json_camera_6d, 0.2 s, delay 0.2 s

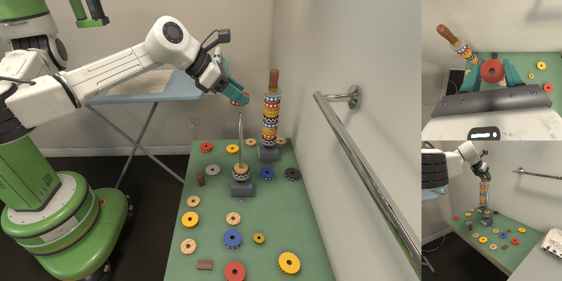R 77 -121 602, 78 44 46, 12 61 -78, 50. Base. Camera 640, -9 -78 -62
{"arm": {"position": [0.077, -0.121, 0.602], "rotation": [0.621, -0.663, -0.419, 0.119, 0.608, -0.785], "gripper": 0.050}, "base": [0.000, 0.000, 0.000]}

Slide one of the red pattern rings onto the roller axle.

{"arm": {"position": [0.079, -0.085, 0.600], "rotation": [0.623, -0.659, -0.422, 0.113, 0.609, -0.785], "gripper": 0.040}, "base": [0.000, 0.000, 0.000]}
